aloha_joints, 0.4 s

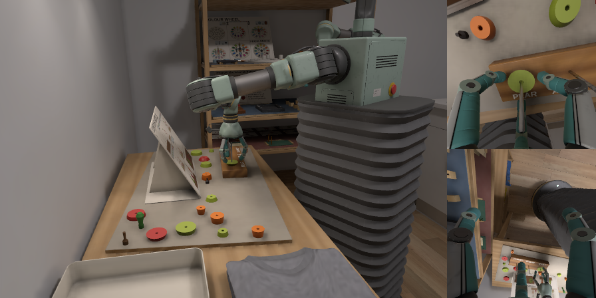R joints 110 59 -87 131 -111 122 82, 349 -261 1137, 0 0 -100, -64 77 0, 142, tips 0 -82 147, 71 41 147, -71 41 147. L joints 69 60 -89 122 -138 97 18, 386 286 883, 0 0 -100, 96 -28 0, 61, tips 0 39 147, 33 -19 147, -34 -19 147. Torso joints 425. Base. Camera -546 1075 1306, 74 -60 -30, -63 -77 -3
[1.198, 1.048, -1.557, 2.133, -2.414, 1.687, 0.313, 0.43, 0.000, 0.039, 0.147, 0.033, -0.019, 0.147, -0.034, -0.019, 0.147, 1.922, 1.035, -1.522, 2.286, -1.938, 2.121, 1.423, 1.00, 0.000, -0.082, 0.147, 0.071, 0.041, 0.147, -0.071, 0.041, 0.147, 0.425, 0.000, 0.000, 0.000]

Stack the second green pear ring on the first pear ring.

[1.357, 1.084, -1.508, 2.208, -2.316, 1.847, 0.254, 0.44, 0.000, 0.040, 0.147, 0.035, -0.020, 0.147, -0.035, -0.020, 0.147, 1.922, 1.035, -1.522, 2.286, -1.938, 2.121, 1.423, 1.00, 0.000, -0.082, 0.147, 0.071, 0.041, 0.147, -0.071, 0.041, 0.147, 0.425, 0.000, 0.000, 0.000]
